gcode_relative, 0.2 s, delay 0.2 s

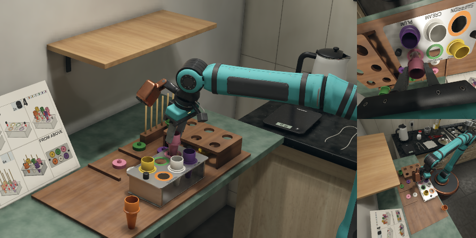R 536 309 1038, 25 8 -97, -29 96 1, 37. Camera -778 1282 1885, 72 -54 -43, -58 -81 4

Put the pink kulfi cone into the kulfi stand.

G91 G1 X0.1 Y-0.4 Z-8.0 A0.0 B0.0 C0.0 S32.2
